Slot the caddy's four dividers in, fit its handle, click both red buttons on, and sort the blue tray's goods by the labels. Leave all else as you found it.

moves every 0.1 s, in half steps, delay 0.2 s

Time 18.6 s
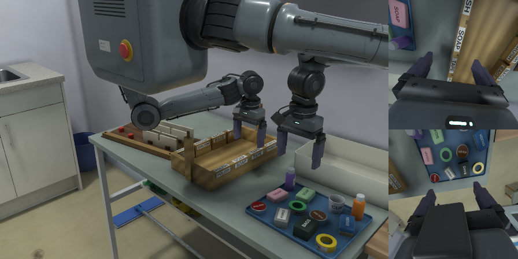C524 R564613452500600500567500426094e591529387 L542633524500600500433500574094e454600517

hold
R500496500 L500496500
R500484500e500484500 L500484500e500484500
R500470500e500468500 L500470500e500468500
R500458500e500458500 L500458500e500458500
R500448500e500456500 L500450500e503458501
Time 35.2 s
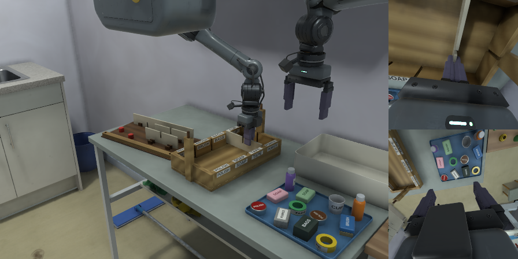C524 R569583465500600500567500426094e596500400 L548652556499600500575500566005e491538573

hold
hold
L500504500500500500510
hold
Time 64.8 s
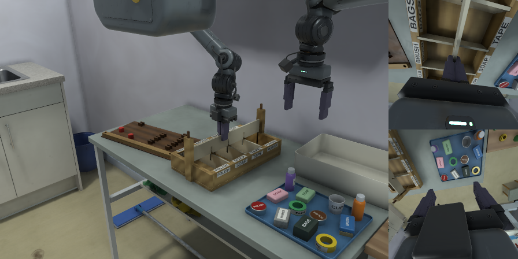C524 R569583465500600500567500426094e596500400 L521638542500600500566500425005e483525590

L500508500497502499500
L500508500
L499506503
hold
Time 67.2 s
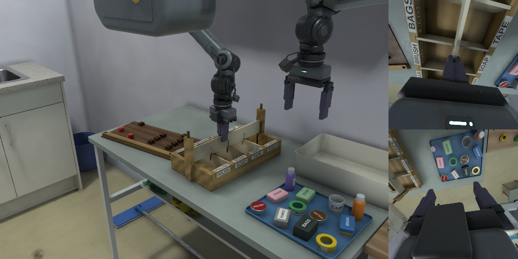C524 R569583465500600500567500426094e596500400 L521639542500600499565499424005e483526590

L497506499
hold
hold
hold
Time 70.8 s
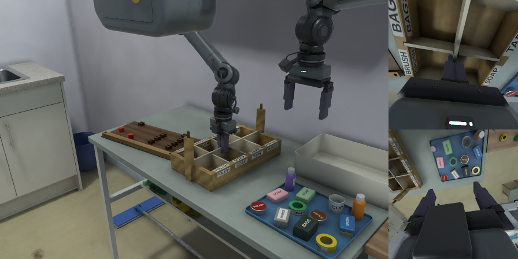C524 R569583465500600500567500426094e596500400 L521652542500600500566500425005e484533585

hold
hold
L498506501502500499510
hold
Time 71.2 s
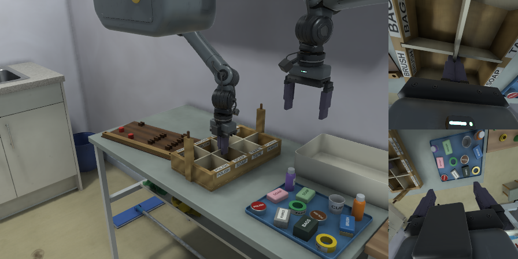C524 R569583465500600500567500426094e596500400 L521653542500600499566500425005e484533585

hold
hold
hold
L500502500
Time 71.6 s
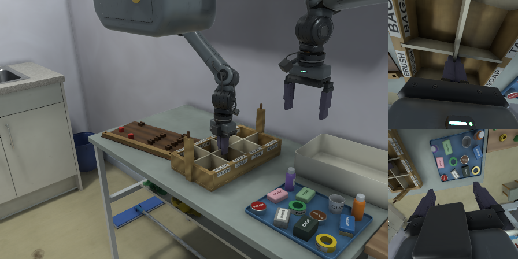C524 R569583465500600500567500426094e596500400 L520653542500600500566500425015e484534584

L503496501500500500500
L501482502
L498466501500498500500
L487446506500490500500
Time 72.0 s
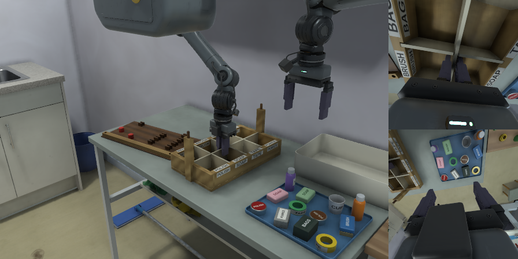C524 R569583465500600500567500426094e596500400 L521652542500600500566500425015e484533585

L469434514500482500500
L439450531500464500500
L413474541500446500540e417486554
L399486543500438500540
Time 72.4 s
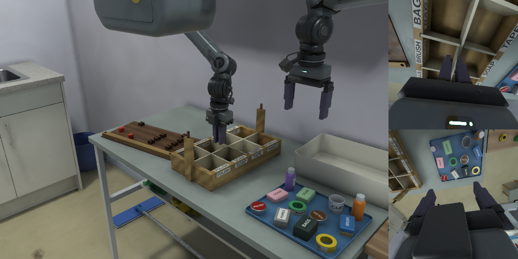C524 R569583465500600500567500426094e596500400 L514640546500600500577500436015e476527594

L401486544500438500540
L402486546498438501540
L400488547498438501540
L400488545501438502531
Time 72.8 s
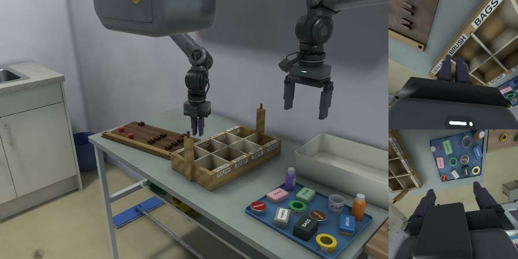C524 R569583465500600500567500426094e596500400 L492636555500600500598499478029e452524604

L401486544501438502500e385466514
L401486544500438500500e382458507
L400486547500438500500
L400486547500440500500
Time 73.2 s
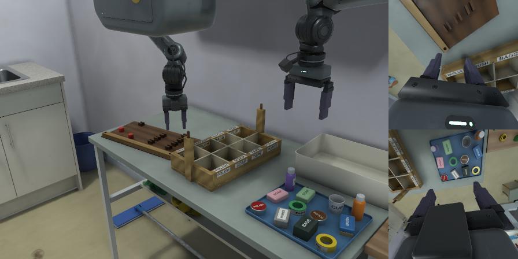C524 R569583465500600500567500426094e596500400 L470633565500600500597500525060e426517607

L404486545500440500500
L405488542500440500500
L413488541500446500500
L435490531500460500500
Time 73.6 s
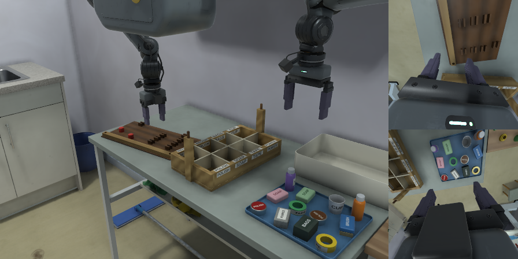C524 R569583465500600500567500426094e596500400 L449630575500600500575500566060e401507602

L460494519500474500500
L482498508500488500500
L495500503
hold
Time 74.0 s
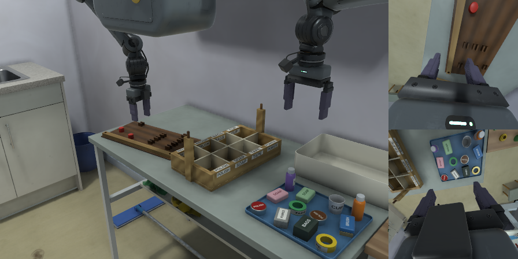C524 R569583465500600500567500426094e596500400 L438629580500600500559500581060e391501598

hold
hold
hold
hold
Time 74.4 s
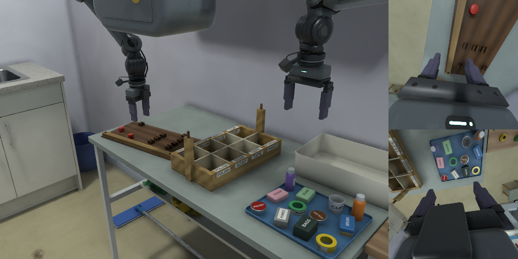C524 R569583465500600500567500426094e596500400 L438629580500600500559500581060e391501598

L495516504500500500480
L489534510
L480560514
L470582521e537538513
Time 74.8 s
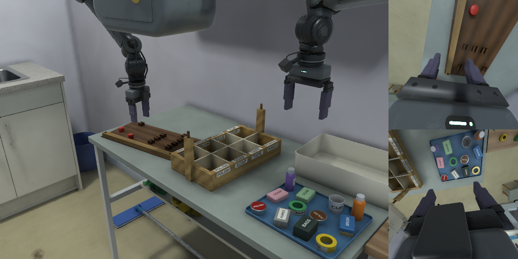C524 R569583465500600500567500426094e596500400 L437632581500600500559500581057e393503599

L467594524e543550511
L471594527e536558501
L476584516e531558494
L488566508
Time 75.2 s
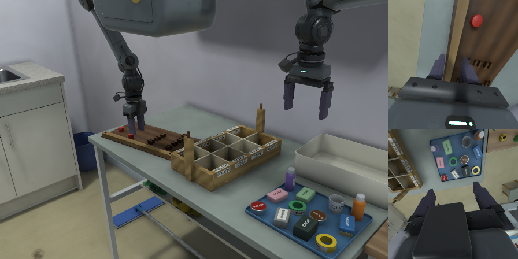C524 R569583465500600500567500426094e596500400 L431652586500600500559500581040e401513601

L497542504
L499522503
L498508501
hold
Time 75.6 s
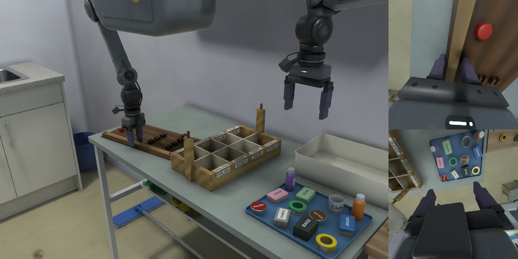C524 R569583465500600500567500426094e596500400 L429663587500600500559500581040e406521600

hold
L500500500500500500460
hold
hold
